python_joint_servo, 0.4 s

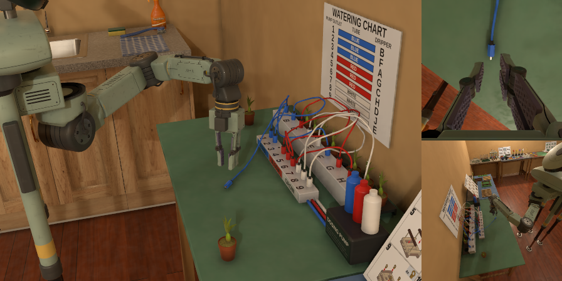R joints -41 97 77 116 -108 -95 63, 615 -145 86, -8 -7 -99, 65 -76 0, 24. Torso joints 601. Base. Camera 133 -1215 720, 34 83 -44, 91 -41 -6
arm.servo_j([-0.719, 1.696, 1.350, 2.019, -1.878, -1.665, 1.096])
arm.gripper.move(0.024)
torso.move(0.601)
base.move(0.000, 0.000, 0.000)

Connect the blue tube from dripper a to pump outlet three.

arm.servo_j([-0.724, 1.694, 1.380, 2.034, -1.842, -1.648, 1.105])
arm.gripper.move(0.021)
torso.move(0.602)
